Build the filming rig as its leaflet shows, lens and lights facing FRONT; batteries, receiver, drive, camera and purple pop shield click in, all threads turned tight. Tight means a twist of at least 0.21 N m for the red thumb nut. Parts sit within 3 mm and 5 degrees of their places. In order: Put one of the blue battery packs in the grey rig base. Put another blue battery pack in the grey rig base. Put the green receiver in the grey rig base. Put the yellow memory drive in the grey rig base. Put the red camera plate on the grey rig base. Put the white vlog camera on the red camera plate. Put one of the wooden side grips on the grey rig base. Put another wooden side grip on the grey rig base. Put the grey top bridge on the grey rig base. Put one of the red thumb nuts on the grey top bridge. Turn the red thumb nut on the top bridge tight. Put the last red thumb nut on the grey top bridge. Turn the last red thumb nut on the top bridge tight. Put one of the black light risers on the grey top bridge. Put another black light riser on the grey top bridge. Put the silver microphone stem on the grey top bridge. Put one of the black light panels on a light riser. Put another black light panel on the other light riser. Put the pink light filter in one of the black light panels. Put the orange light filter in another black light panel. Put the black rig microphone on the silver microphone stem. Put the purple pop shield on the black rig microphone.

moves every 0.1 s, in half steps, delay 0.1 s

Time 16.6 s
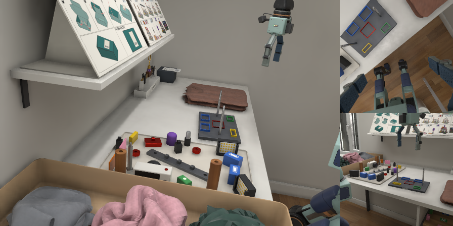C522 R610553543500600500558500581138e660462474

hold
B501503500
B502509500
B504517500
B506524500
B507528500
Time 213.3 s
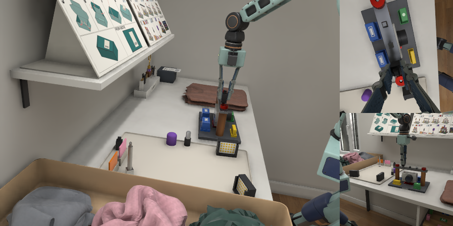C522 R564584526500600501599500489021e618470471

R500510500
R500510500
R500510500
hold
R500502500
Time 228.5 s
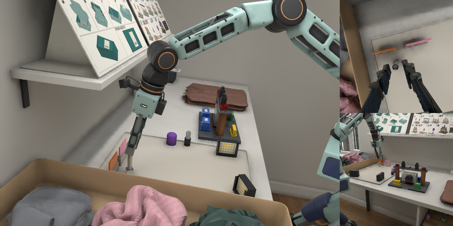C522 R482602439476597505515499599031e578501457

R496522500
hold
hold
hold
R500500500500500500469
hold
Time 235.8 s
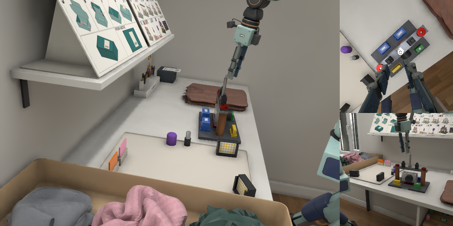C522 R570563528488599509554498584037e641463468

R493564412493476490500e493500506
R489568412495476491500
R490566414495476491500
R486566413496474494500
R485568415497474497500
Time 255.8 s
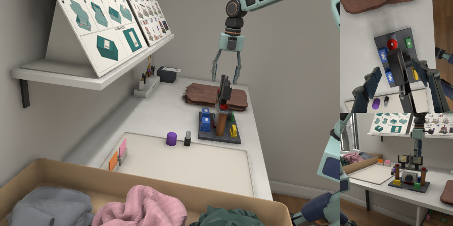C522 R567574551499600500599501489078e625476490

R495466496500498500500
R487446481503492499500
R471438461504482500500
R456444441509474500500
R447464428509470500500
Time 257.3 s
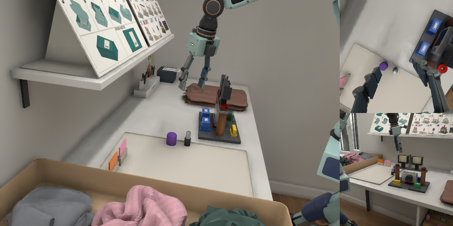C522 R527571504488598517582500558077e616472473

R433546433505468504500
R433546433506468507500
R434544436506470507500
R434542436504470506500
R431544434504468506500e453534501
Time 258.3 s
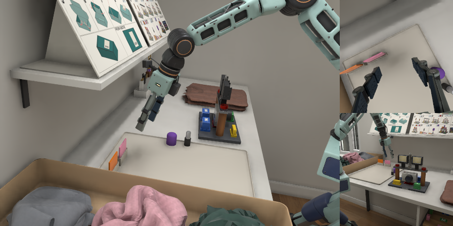C522 R488595468470595512534499594077e590490470

R439528451500476504500
R456526465501484503500
R475518482499490502500
R490508493
hold
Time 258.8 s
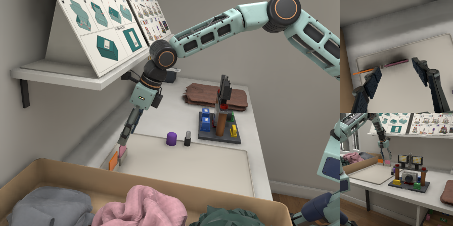C522 R476601457467594507517499599077e579502467

hold
hold
hold
R502508501
R502516501
R502524501
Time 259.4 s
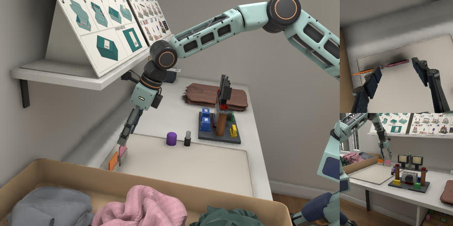C522 R476602457466594506517500598077e579502467

R500526500
R500526500
R500522500
R500514500
hold
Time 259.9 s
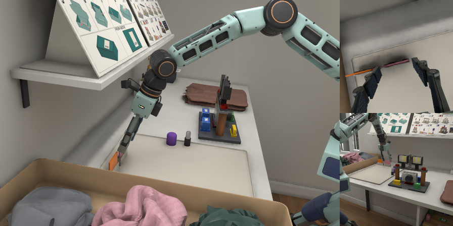C522 R476609457466594506517500598078e577505467

hold
hold
R500498500500500500483
hold
R500500500
hold
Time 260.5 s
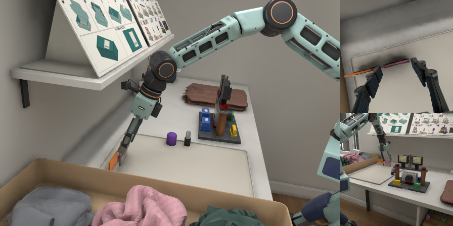C522 R476609457466594506517500598068e578505467

hold
hold
R500488500
R500466500
R502454501
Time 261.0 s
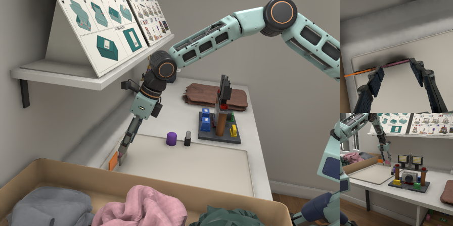C522 R476607457466594506517500599065e579504467

R506456505
R520464518502500501500
R542466534501498503500e541456527
R558468548e555450538
R567468561e563446537
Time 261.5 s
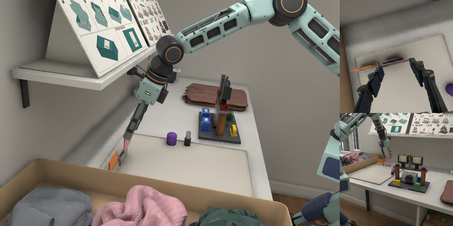C522 R481597461465593507517499599065e585496470

R573468563500498500500e568446535
R574466566e571450532
R574462566500500500500e573456528
R571460567500500500500
R569458566
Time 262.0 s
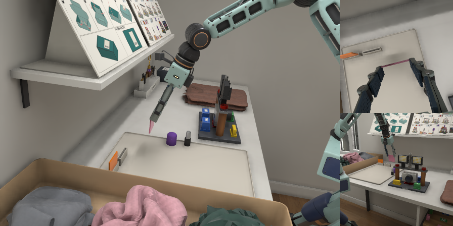C522 R500587479463593507516499599065e604482479

R568458563501498498500
R567456565
R567454565499498497500
R566454564
R567456567
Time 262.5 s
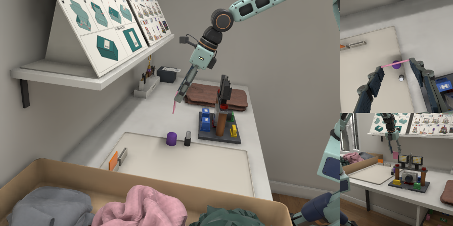C522 R520575497464593506514499599065e624472482

R565456566
R567454567
R567454565499498497500e553488495
R567456565e548490495
R567456567e542490490
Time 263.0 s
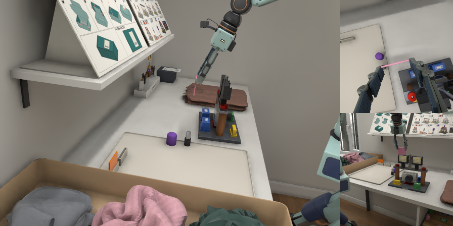C522 R538563515464593505513500599065e640467481

R565456566501498498500e535492489
R567458567e532496492
R568460568
R569462566
R570466569499498497500
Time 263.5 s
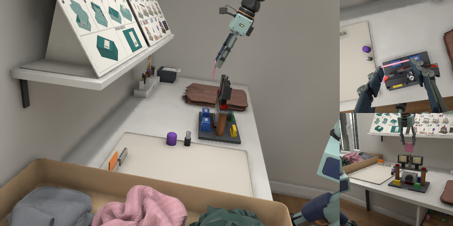C522 R557551533465594505512500599065e650466479

R566482564
R554506555
R538524537501500498500
R520534520
R508530508
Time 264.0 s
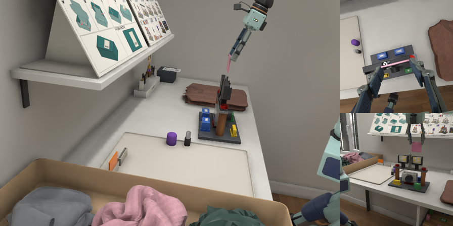C522 R573548549466594503511500599065e655467483

R504516502
hold
hold
hold
R500502500
R502506501
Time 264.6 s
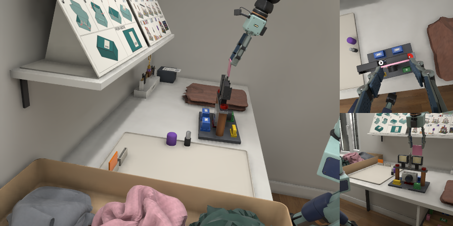C522 R574553550467594504511500599065e656468484

R502510501
R502512501
R502512501
R500510500502502501500
R500510500
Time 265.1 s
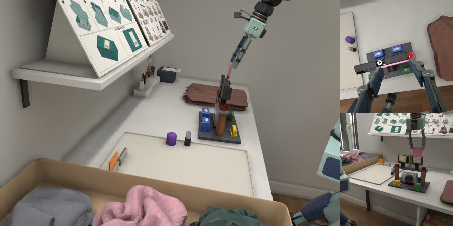C522 R575555550467594504511500599065e656468485

R500510500500500500500
R500512500
R500512500
R500510500
R500510500
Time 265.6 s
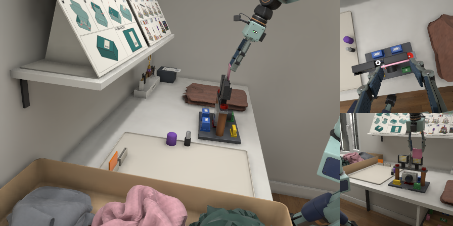C522 R575558550466594504512500599065e656468485

R500510500
R500510500
R500510500e505504509
R500510500
R500512500
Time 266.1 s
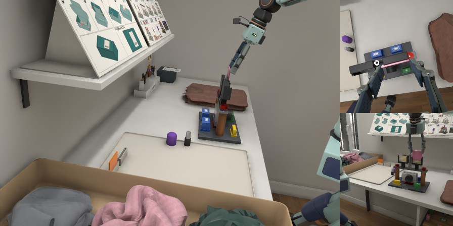C522 R575561550466594504511499599065e656469487

R500512500
R500512500
R500510500
R500510500
R500510500
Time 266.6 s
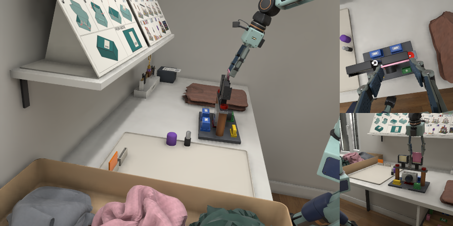C522 R575565550466594504512500599065e656470488

R500510500
R500510500
R500510500
hold
hold
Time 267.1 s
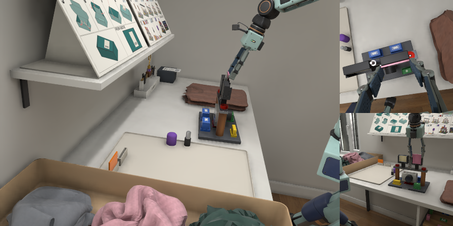C522 R575567550466594504511500599065e656470489

hold
R500500500500500500516
hold
hold
hold
R500490500
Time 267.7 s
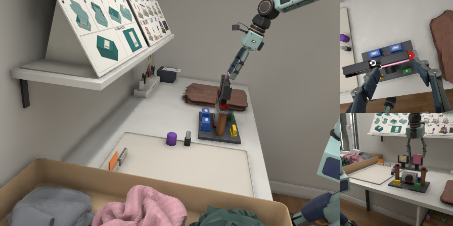C522 R575567550466594504511500599081e656470489

R499468497
R490458489
R472464470
R453480448
R438498428
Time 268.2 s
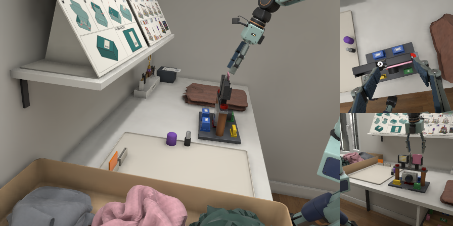C522 R572560547466594504512499599081e655468485

R430512421500502500500
R428520420
R428522420
R428526420499500502500e471502500
R427530417e467504505
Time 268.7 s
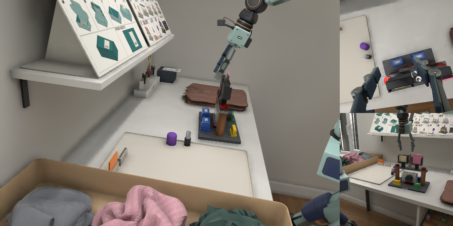C522 R553563526467594505513499599081e646466479

R430530421499502502500e462506503
R431530419e455508502
R429532418e448512503
R428532420e445514502
R430534421501502503500e439516499
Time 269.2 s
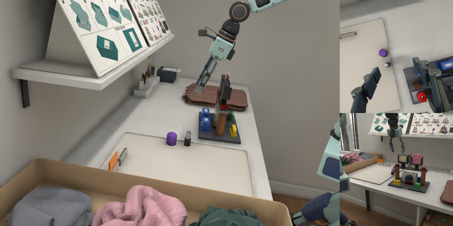C522 R534571504466594505514499599081e634468480

R430532421
R432532422
R432534422
R428534420
R429532423499502502500
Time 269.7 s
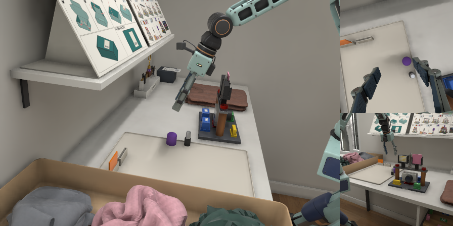C522 R514581481465594506515499599081e616474478

R429532423
R428532420
R429530423500502500500
R430530421e431550467
R428530422
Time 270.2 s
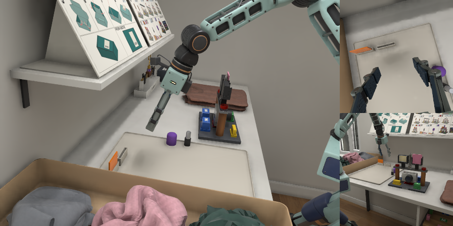C522 R494590460466594506516499599081e596484470

R429530424
R430528425500500500500
R439528436
R455530454
R473522473499500502500
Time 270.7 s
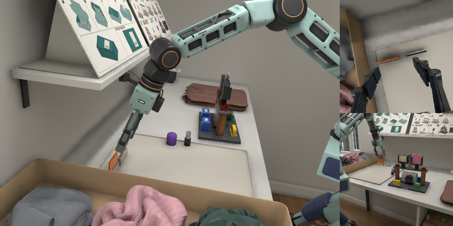C522 R476598439467594507517499599081e578502458

R488510488
hold
hold
hold
hold
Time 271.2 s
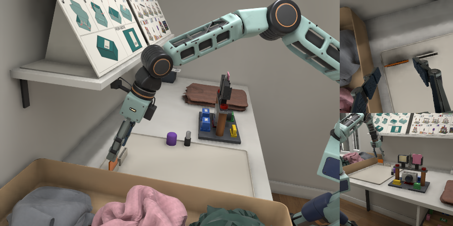C522 R472601435466594506517499599081e575506455

R502508501500502500500
R500516500
R500524500
R500526500
R500526500
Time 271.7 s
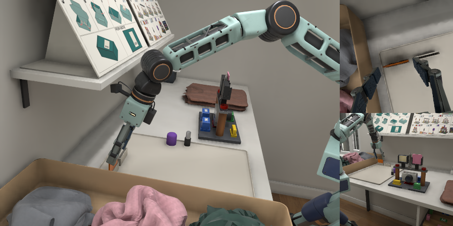C522 R472605435466594507518499598081e574507455

R501524498
hold
R500502500
R499500502
hold
hold
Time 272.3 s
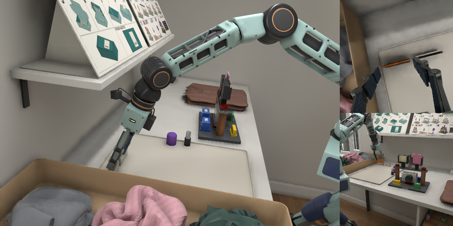C522 R472609435466594507518499598081e573509454

hold
R500500500500500500479
hold
hold
hold
hold
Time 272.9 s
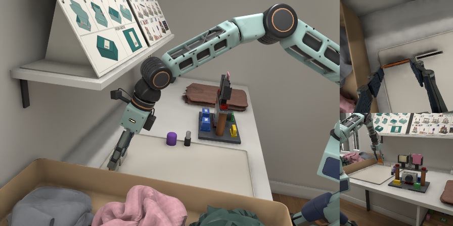C522 R472609435466594507518499598065e573509454

hold
R500486500
R500464500
R502450501
R506454505
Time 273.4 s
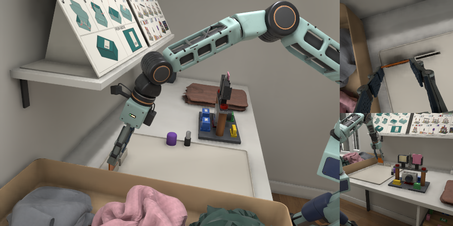C522 R472604435466594507518499598065e574508455

R520466520500498500500e520470524
R539474539
R557478558500496500500
R568478570
R570474575499496497500
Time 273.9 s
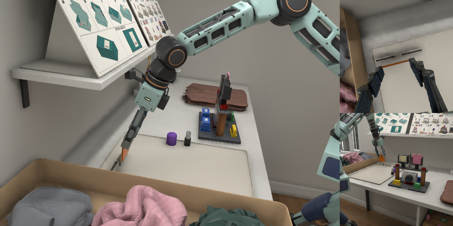C522 R482595445465594506515499599065e582496462

R568468578500494496500
R564464577498494495500
R564460577499494493500
R564458577501494494500e565468542
R561456575501494494500
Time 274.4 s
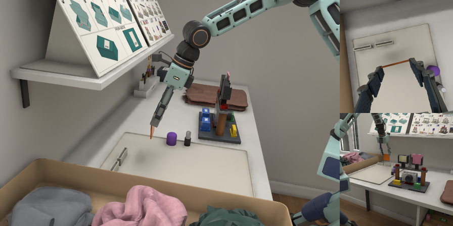C522 R501586467468595504510500599065e600483474

R561454575499496493500
R561454575499496493500
R561454575500496496500
R561454575500496496500
R565452575501494494500
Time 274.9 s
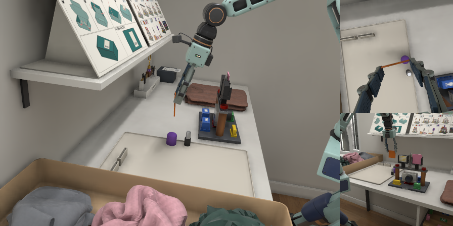C522 R518573488472596502506500600065e617475482

R564454572
R565454571500498496500e556482503
R570456569e555484500
R574458566
R580460562500500500500
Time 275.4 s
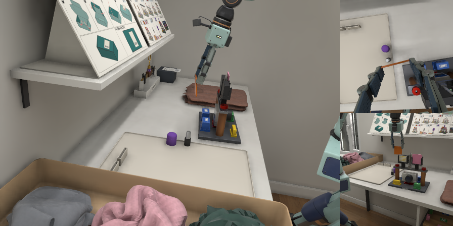C522 R537560507475597501503500600065e633469482

R582462556501502503500
R587468550500506504500
R591474543501508507500
R593480537501508507500
R579492529501508507500
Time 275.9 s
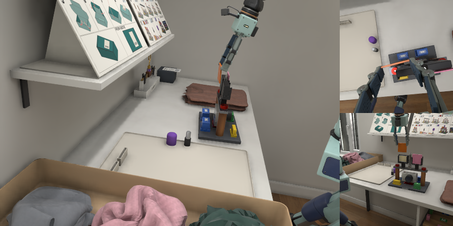C522 R561551521470595503507499600065e648463469

R555508520500506504500
R530512511499504502500
R513508506500502500500
hold
hold
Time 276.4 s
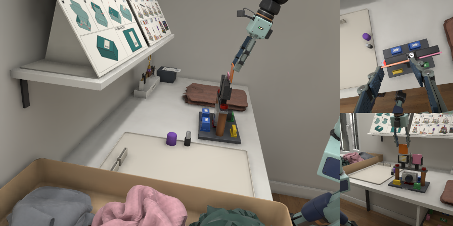C522 R571552525466594504511500599065e649461458

hold
R501502498
R501506498
R501510498
R500510500
R500510500
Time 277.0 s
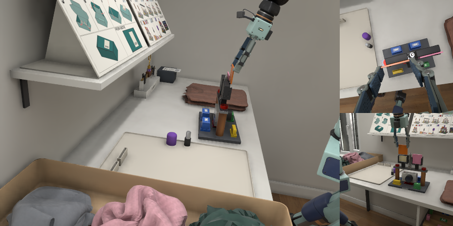C522 R571554525467594504511500599065e649461458

R500510500
R500510500501500503500
R500510500
R500510500
R500512500
